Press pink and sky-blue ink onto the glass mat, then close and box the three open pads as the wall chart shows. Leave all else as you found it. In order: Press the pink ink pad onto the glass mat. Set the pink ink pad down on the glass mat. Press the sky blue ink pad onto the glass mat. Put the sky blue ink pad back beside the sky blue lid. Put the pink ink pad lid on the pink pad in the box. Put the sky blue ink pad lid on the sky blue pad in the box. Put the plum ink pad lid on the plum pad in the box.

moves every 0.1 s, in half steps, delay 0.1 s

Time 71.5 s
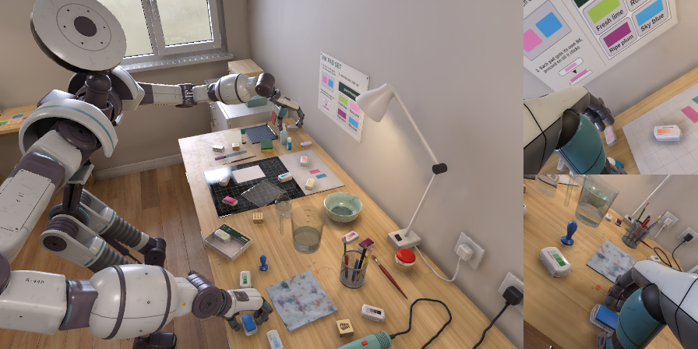C536 R477732384500600500592500538045t521525653i534591655m509591654e371611328 L527695624499600500405499467076t522490653i533392655m509395654e395659651

L563544570i500502500m500499500e531502481
L556554565
L551568559
L544580552
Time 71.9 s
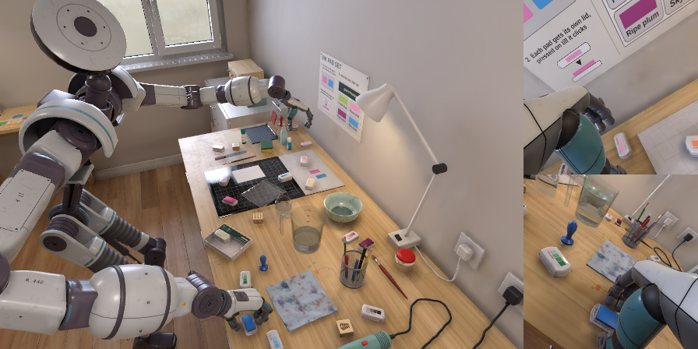C536 R477732384500600500592500538045t521525653i534591655m509591654e371611328 L540704639499600500405499467074t522489653i533394655m509395654e402660647

L540582544
L528566533
L518544520
L507522510
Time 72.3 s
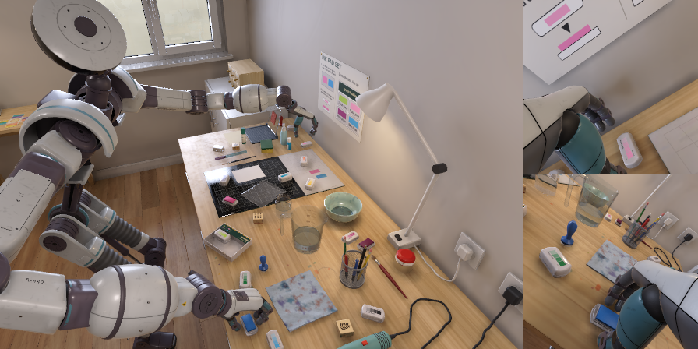C536 R477732384500600500592500538045t521525653i534591655m509591654e371611328 L548720649499600499405499467073t522489653i533395655m509395654e409664640

hold
L500500500
hold
L501502498
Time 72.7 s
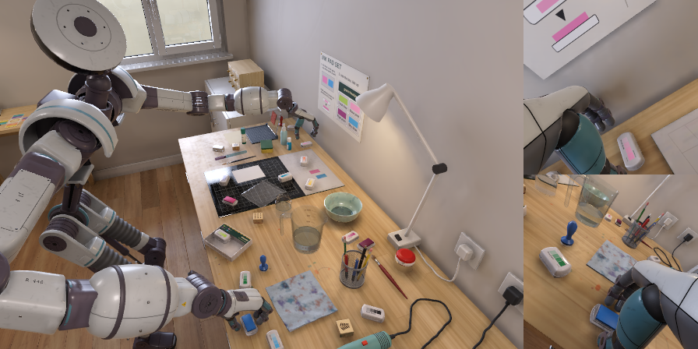C536 R477732384500600500592500538045t521525653i534591655m509591654e371611328 L549723650500600500406500467073t522489653i533395655m509395654e410665639

L504512488
L507524480500502500500
R500500500 L506538482
L504542491
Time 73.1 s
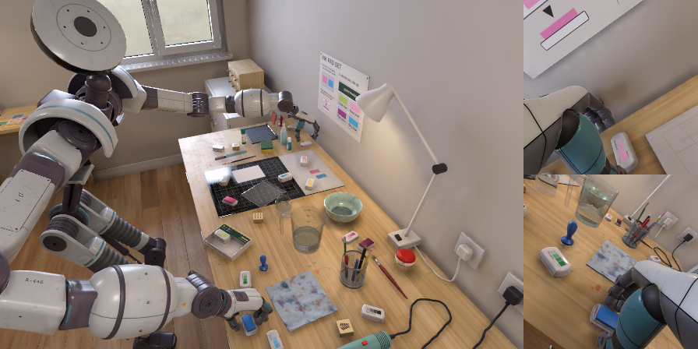C536 R477732384500600500592500538045t521525653i534591655m509591654e371611328 L550727648500600500405500468073t522489653i533395655m509395654e411666637

L502538497
L500526500
L500514500
hold
